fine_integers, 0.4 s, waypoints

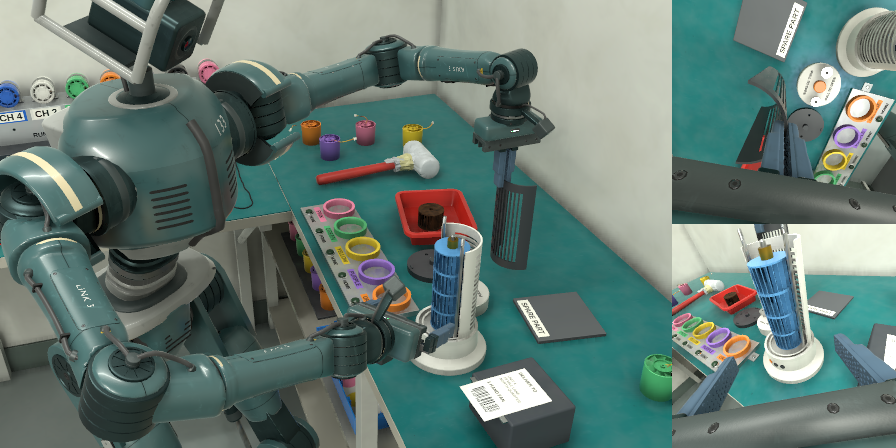R 434 125 149, 0 93 -35, 100 0 0, 110. L 424 464 241, 0 1 -100, -61 -79 -1, 4. Base. Camera 867 -685 871, -50 70 -52, 82 57 -2
43445,12477,14861,-14667,-14755,-10153,11000,42363,46430,24146,-29657,10040,63,359,0,0,0

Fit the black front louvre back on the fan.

43466,12467,14832,-14675,-14757,-10157,11000,33406,35092,27618,-29749,10055,126,372,0,-2,0
